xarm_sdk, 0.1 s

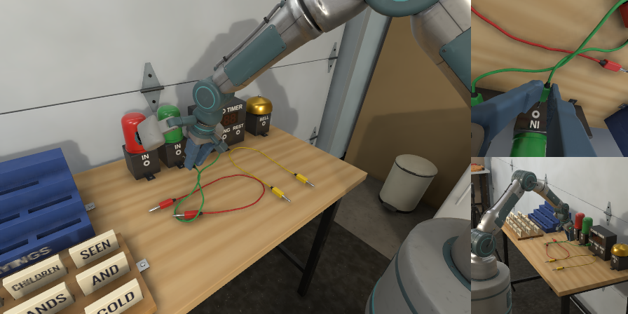R 546 479 59, 27 24 -93, -38 92 12, 13. Base. Camera -51 550 471, 79 -28 -55, -31 -95 4
arm.set_servo_cartesian([546.5, 479.0, 58.9, 172.6, 19.8, -160.1])
arm.set_gripper_position(120)
base.move(0.0, 0.0, 0.0)

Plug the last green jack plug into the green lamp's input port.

arm.set_servo_cartesian([552.0, 481.3, 59.4, 172.6, 19.7, -159.6])
arm.set_gripper_position(2)
base.move(0.1, 0.1, 0.0)
